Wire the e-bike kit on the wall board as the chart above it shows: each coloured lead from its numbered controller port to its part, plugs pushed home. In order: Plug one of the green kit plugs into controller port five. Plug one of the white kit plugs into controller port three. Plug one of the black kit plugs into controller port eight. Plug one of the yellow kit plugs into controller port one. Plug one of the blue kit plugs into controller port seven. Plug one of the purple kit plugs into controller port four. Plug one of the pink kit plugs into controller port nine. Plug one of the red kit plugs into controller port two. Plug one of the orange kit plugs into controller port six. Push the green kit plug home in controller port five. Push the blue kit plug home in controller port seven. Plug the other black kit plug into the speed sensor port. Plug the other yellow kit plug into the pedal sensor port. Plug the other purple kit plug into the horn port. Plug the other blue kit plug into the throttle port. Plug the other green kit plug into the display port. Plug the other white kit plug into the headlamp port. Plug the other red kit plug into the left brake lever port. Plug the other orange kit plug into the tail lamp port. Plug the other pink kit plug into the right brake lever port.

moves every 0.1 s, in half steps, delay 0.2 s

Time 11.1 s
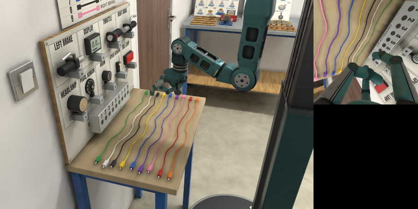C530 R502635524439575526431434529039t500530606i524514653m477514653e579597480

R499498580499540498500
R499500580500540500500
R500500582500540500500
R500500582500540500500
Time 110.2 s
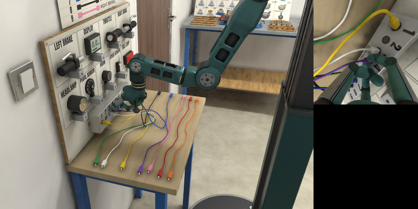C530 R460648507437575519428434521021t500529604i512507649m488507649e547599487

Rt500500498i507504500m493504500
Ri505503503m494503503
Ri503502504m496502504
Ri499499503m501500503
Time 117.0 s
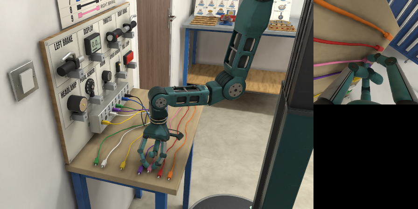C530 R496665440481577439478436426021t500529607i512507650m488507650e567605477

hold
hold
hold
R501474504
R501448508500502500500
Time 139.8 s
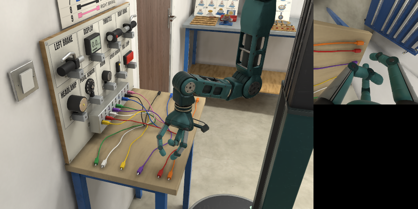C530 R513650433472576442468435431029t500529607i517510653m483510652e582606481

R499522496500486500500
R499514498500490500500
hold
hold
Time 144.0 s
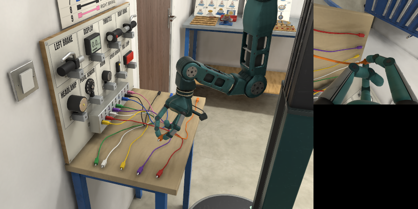C530 R507635448449570450455429446021t500529604i509505650m485509653e588605482

R473472566489538506500
R470478573487536504500
R468486574493538504500
R468492570501538504500
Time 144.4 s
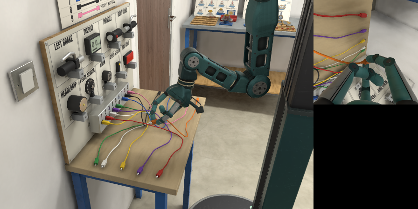C530 R501629461434564461446423465021t500529604i509505650m485509653e590605481

R470496569504540501500
R470498573503540501500
R465500579503540501500
R465502584500540500500
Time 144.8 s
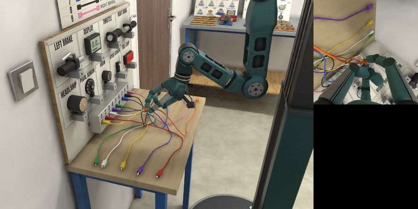C530 R494628477425563481440423481021t500529604i509505650m485509653e587605480

R463506586499540498500
R462510589499540496500
R462512589499540496500
R462512589496540495500
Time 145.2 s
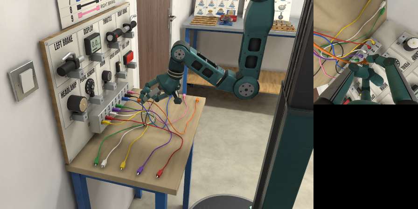C530 R487629495423564502436423498021t500529604i509505650m485509653e579606480

R461518585496538493500
R461526578494538489500
R464544563495532485500
R468560544494526481500
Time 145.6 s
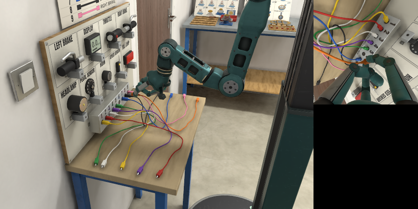C530 R479633513430568521435427519021t500529604i509505650m485509653e567605485

R468566525496516487500
R469558515
R469540508
R473518507
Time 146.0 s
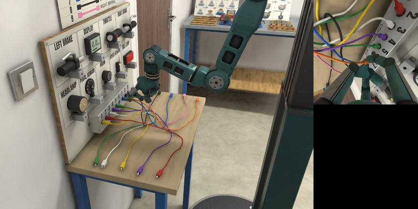C530 R473646520439575527431434530021t500529604i509505650m485509653e557602488

R482506504
hold
hold
hold
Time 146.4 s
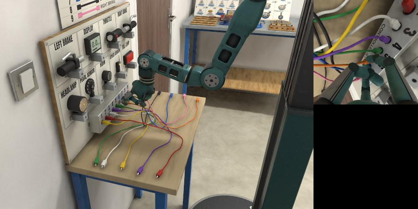C530 R469648521439575527431433530021t500529604i509505650m485509653e554601489

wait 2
R496500501
R491502503498500501500
R489502504
R489500504
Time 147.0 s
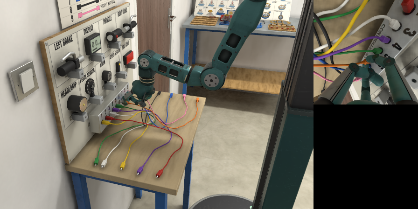C530 R468648521439575526432433529021t500529604i509505650m485509653e553601490

R487498504
R482498504500500500500
R477500506
R471502508
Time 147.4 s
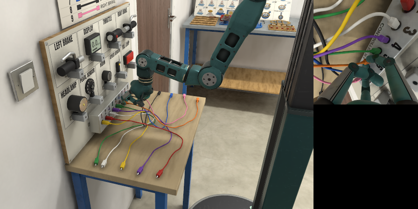C530 R467649522439575526431434530021t500529604i509505649m485509653e551600490

R467500509
R472502510t500499499
R479500507
hold
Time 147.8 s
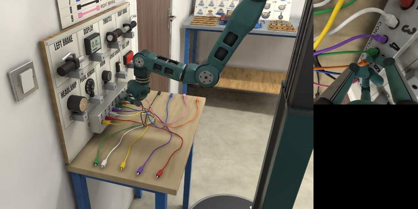C530 R463649523439575526431434530021t500529604i508505649m485509653e548599492

R491498503t500500501
R498498501t500501502
R500500500
hold
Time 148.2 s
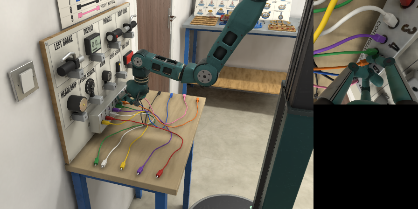C530 R463649523439575526431434530020t500528603i509505649m485509653e548599491

hold
hold
hold
hold
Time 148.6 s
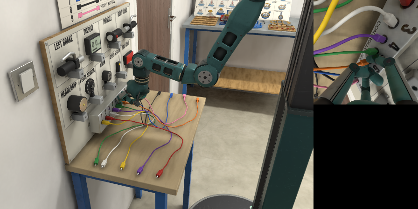C530 R463649523439575526432434530021t500529605i509505649m485509653e548599491

Rt500499498i506504499m497502500
Rt500500499m496503500
Rm495503500
Rt500500502i506504499m495503501
Rt500500502i507504500
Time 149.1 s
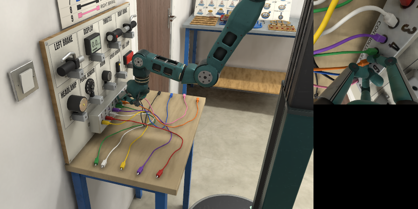C530 R463649523439575526432434530025t500529603i512507648m483510653e548599491

R500500500t500500502i508505500m497502502
Ri510506503m499501503
Ri509505505m501499502
Rt500500501i504502504m503498502
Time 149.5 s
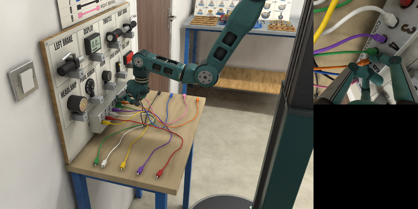C530 R463648523439575526432433530030t500529606i517510646m482511653e549599491

Ri500500503m503498500
Ri497498502m503498498
Ri496497502m501499498
Ri496498501m497502498
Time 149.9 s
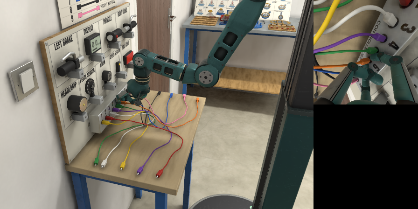C530 R463648523438574526432433530028t500529607i517510649m485509655e549599491

R498502501499500498500m495503499
R501500504499494496500i502501500m494503499
R506498504499490496500i506503499m495503500
R509498503501488497500i506504499m497502502
